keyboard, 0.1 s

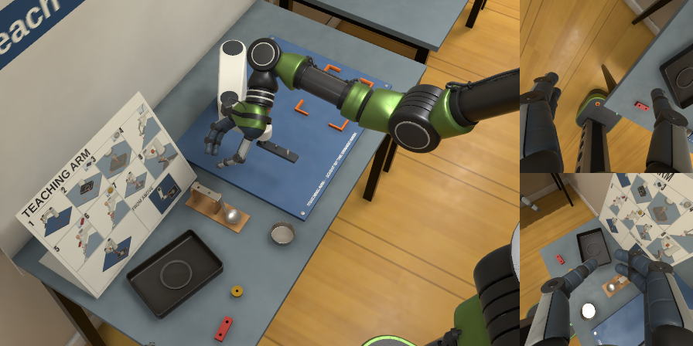R -84 1007 745, -63 70 -35, -48 0 88, 23, tips 0 -20 146, 12 20 146, -12 20 146. L -207 1146 291, -10 99 10, 1 -10 99, 126, tips 0 75 145, 12 -74 147, -12 -74 147. Base. Camera 2092, 1 82 57, 100 -1 0

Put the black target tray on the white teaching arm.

R> d1 L> d1 B 13 -1 1.9
